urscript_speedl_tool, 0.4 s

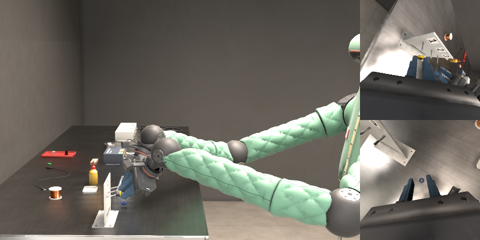R -180 503 1643, -42 81 -41, -70 -1 71, 32. L -162 451 1444, -61 68 40, -17 -60 78, 15. Camera 555, 0 15 99, 100 -1 0

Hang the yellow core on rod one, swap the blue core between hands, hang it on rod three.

speedl(in_tool([-0.019, 0.002, 0.057, 0.00, 0.00, 0.03]), a=5) # right
rq_move(180) # right
speedl(in_tool([0.026, 0.001, 0.026, 0.02, 0.00, 0.02]), a=5) # left
rq_move(255) # left
